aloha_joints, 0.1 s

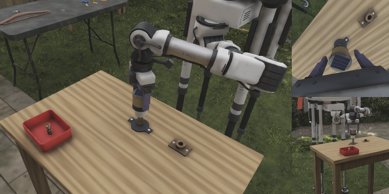R joints -61 101 72 121 71 100 143, 628 -12 128, 0 0 -100, 45 89 0, 84. Torso joints 572. Base. Camera 1115 430 637, -60 -52 -61, -67 74 4
[-1.058, 1.755, 1.252, 2.112, 1.245, 1.740, 2.497, 0.77, 0.572, 0.000, 0.000, 0.000]

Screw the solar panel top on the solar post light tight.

[-1.057, 1.756, 1.250, 2.111, 1.244, 1.741, 2.497, 0.82, 0.572, 0.000, 0.000, 0.000]
